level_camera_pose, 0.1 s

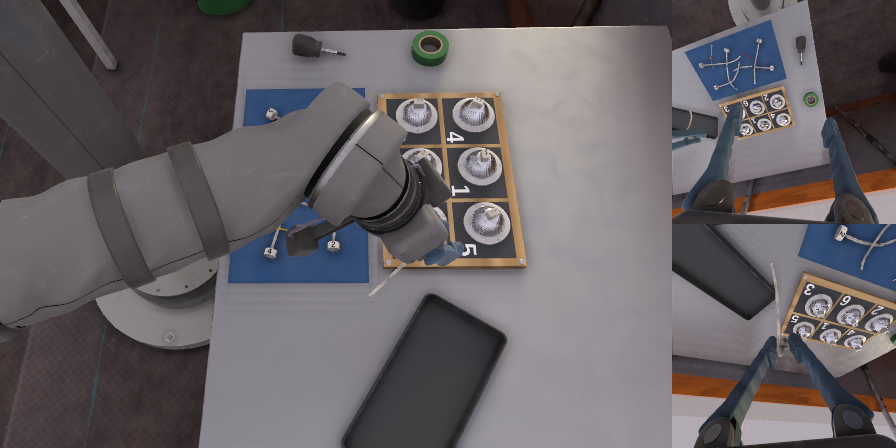R 101 530 212, 43 90 9, -41 10 91, 15. L 44 360 536, 0 100 0, 44 0 90, 124. Camera 688, -3 91 40, 100 3 0
R525633303543590509459510591015 L511590384500600500544500590124

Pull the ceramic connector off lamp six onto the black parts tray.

R524635288547588513445517582000
